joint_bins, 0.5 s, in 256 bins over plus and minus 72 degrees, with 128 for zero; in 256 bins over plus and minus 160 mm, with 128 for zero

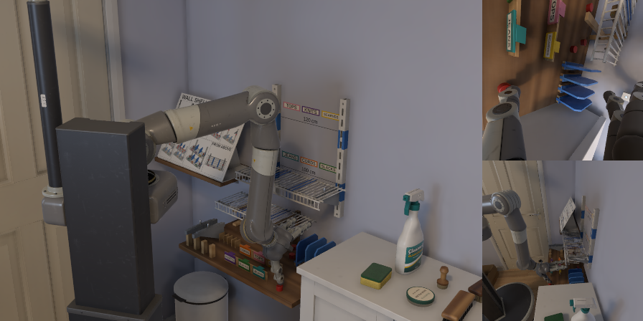R joints 52 74 -1 113 -13 -63 13, 475 -373 105, 69 -26 -68, 63 -24 74, 152, tips 0 -93 176, 30 125 157, 0 91 178, -30 124 157. Torso joints 930. Base. Camera -1366 -697 1131, 91 25 -34, 26 -97 0

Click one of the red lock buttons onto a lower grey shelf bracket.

126 120 128 134 128 132 128 207 128 150 132 128 128 128 128 112 128 128 128 128 128 128 128 128
